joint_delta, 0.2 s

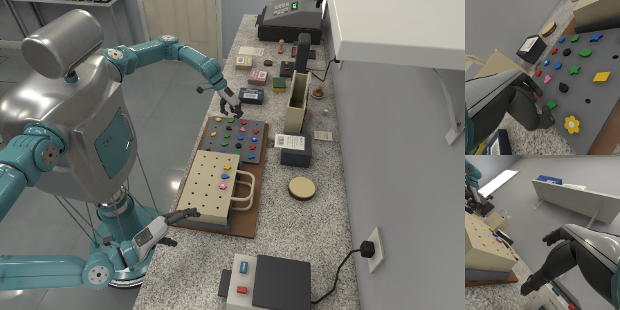R joints 11 95 -26 112 -142 -29 -139, 490 -316 154, 58 52 -63, 45 45 77, 96, tips 15 -12 123, 21 106 124, 4 106 125. L joints 70 69 -67 112 65 -58 25, 514 304 52, 0 1 -100, -94 34 0, 14, tips 17 -26 106, 17 -67 107, 7 -43 74. Torso joints 296. Base. Camera 688 -697 859, -12 69 -72, 99 17 0

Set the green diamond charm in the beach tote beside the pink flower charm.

R500500500500499500501500 L478497493490488528501501t500500500i500500500m500500500 B500500500
